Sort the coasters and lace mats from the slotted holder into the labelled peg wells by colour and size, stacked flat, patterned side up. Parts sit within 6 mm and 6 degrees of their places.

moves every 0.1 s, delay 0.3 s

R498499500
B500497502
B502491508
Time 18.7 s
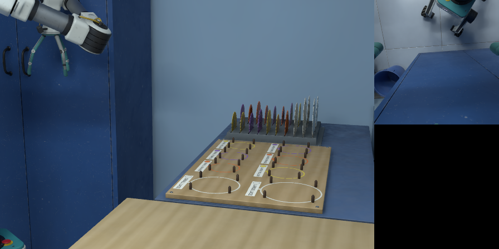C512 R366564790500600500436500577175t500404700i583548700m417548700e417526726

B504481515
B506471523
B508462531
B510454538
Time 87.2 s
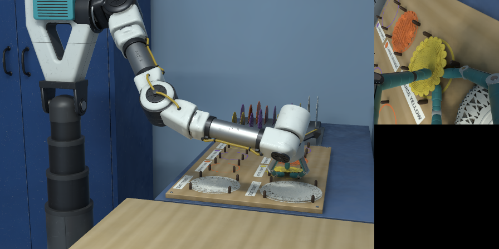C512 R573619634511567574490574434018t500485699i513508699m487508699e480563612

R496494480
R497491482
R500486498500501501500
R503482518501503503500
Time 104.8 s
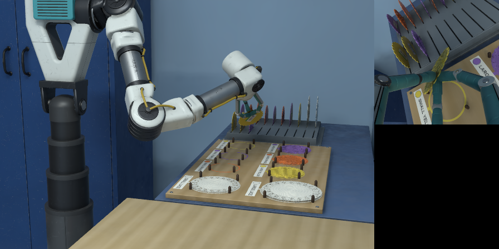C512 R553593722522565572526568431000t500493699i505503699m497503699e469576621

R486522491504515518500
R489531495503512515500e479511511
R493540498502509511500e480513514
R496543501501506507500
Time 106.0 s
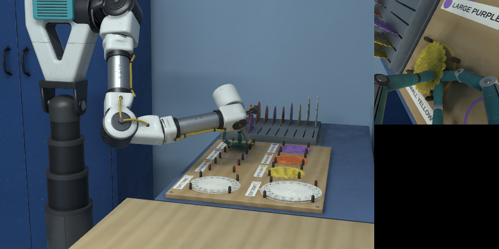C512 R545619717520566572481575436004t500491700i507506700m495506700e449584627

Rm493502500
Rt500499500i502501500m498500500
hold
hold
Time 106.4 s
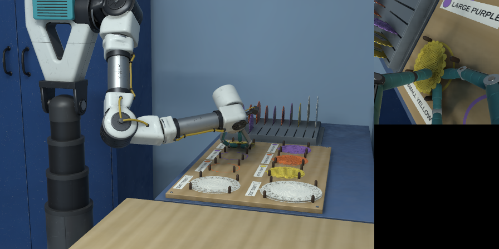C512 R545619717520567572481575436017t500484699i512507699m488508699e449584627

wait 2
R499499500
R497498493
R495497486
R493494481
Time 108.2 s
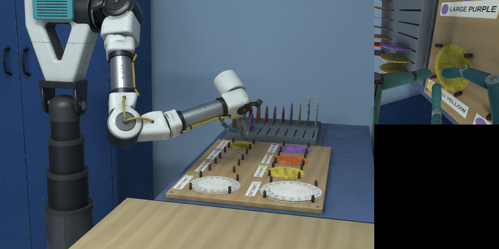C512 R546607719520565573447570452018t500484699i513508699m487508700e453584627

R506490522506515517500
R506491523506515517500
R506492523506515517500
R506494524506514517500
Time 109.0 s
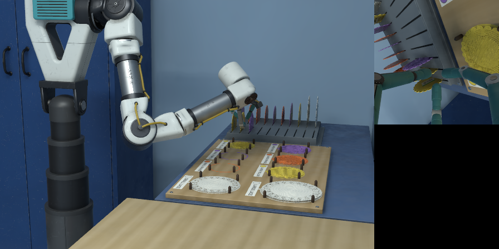C512 R550601734520563575412545486018t500484699i513508699m487508700e462590640

R506500524505515517500
R506501524506515516500e504509531
R506502524506515516500
R506505525506514515500
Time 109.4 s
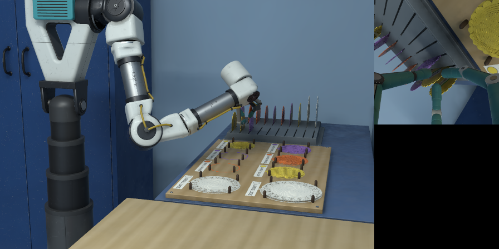C512 R553600742520562576404526504018t500484699i513508699m487508700e466592647

R507507525505513514500
R506509522503509510500
R504508517
R502505510
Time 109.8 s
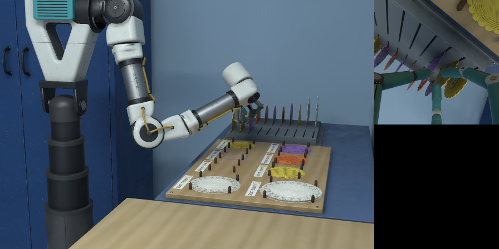C512 R555602750522561576403507522018t500484699i513508699m487508700e466595658

hold
hold
hold
hold
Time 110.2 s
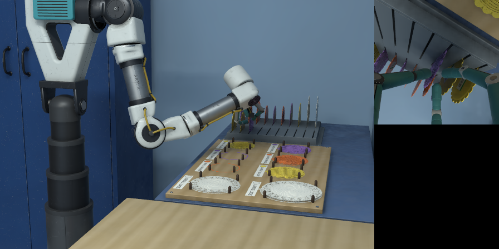C512 R557604756522561576404500528018t500484699i513508699m487508700e467596664

hold
hold
R499499498
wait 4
R500503505t500505500i496498500m504497500
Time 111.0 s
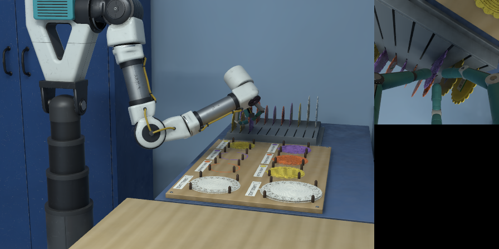C512 R557605756522561576404500528018t500484699i513508699m487508700e467596664

R501506510
R502507512t500505500i496498500m505498500
R501505509t500505500i496498500m505498500
Rt500505500i496498500m505498500
Rt500501500i496497500m504497500
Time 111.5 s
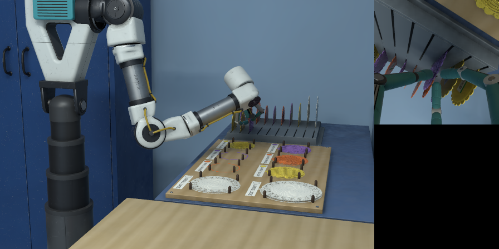C512 R557606757522561576404500528011t500488699i510506699m490505700e467597664

R499499500t500501499i499499499m501498499
R500499500t500506498i495496498m506495497
Rt500511496i491494496m510493495
Rt500512496i488492495m513492494
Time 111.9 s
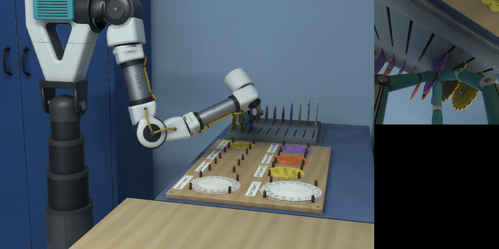C512 R558607759522561576404500528003t500492700i507505700m494505700e468597666

R498494498
R497487495
R495473488e506498495
R494463482e509496492
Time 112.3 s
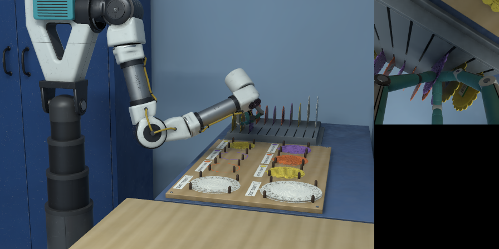C512 R558607759522561576404500528000t500493699i505504699m496504699e468597666

R494468485e509497493
R496481491
hold
hold
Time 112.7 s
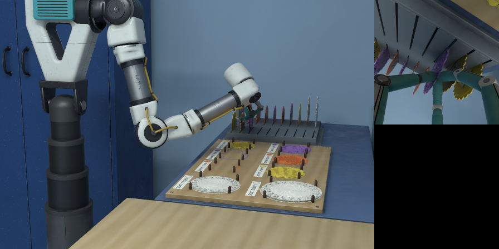C512 R557601756522561576404500528000t500493699i505504699m496504699e469596664

hold
R496491490500498498500t500512495i486491493m513490493
R493483480499495495500t500514495i483490492m516488492
R490478469497491489500t500514494m517488491
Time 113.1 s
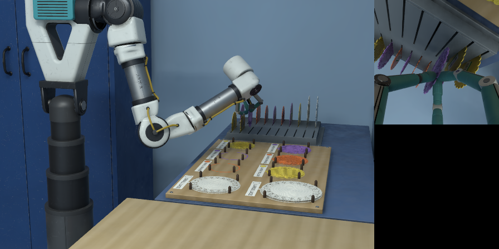C512 R556596754522561576404500528000t500493699i505504699m496504699e470596663

R489479465495487485500i484489492
R488483463494485483500e499490465
R488487462494484482500e496489466
R488491461494484482500e491490467
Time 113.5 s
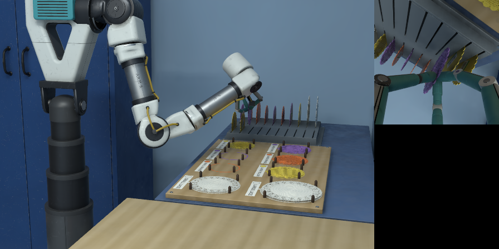C512 R555592749522561576403505524000t500493699i504504699m496504699e471595658

R488494461494484482500
R487497461494484482500
R487499461494484482500
R487502461494484482500
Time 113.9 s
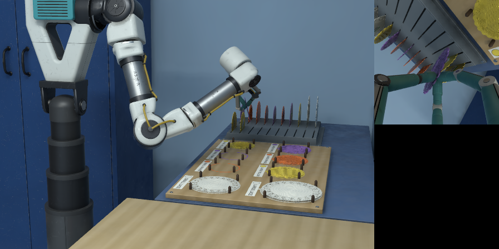C512 R551588736521562576404526505000t500493698i505504699m496504699e469591646

R488504461493484482500
R488506462493484482500e477490477
R488507462494484481500
R487510463494484482500
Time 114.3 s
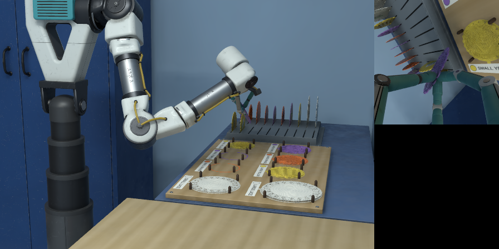C512 R547588723520563575412546485000t500493698i505504699m496504699e463587635

R488511463494484482500
R488512464493484482500
R488513464493484482500
R488515465493484481500t500514495m516487492
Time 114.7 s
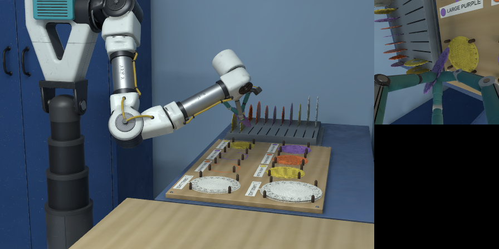C512 R543590709520564574429561466000t500493698i505504699m496504699e454584627

R489516465494484481500e476493492
R489519465494484482500e476494495
R489522467494484483500e478495497
R490529472495488486500e480497500
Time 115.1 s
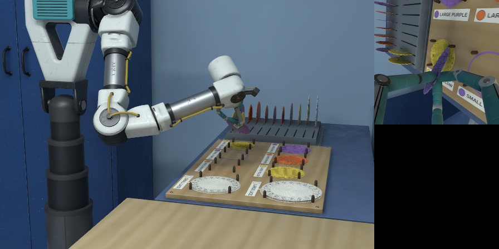C512 R540595697520566573451571449000t500493699i505504699m496504699e444580621

R492535479496492491500e483502505
R496540489498496495500
R498539497t500511496i488492494m512490494
R499532502t500504499i496497498m504497498
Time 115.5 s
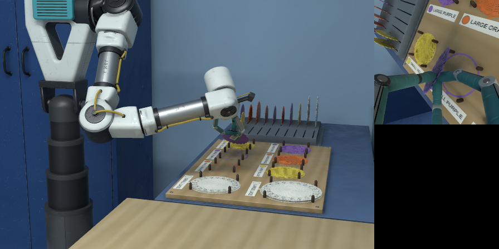C512 R536603685520566572476575438000t500493699i505504699m496503699e436578620

R500523503t500499500i501500500m499500500
R500512503t500498500i501500500m499500500
R500505502t500498500i501500500m499500500
Rt500498500i502500500m498500500
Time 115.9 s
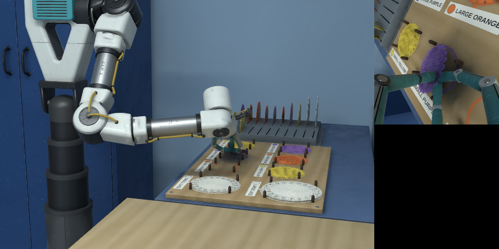C512 R535616682521566572481575436000t500493699i505505699m496504699e431580624

Rt500495500i505502499m494502499
Rt500494500i507502499m492503499
Ri505502500m494502500
Rt500499501
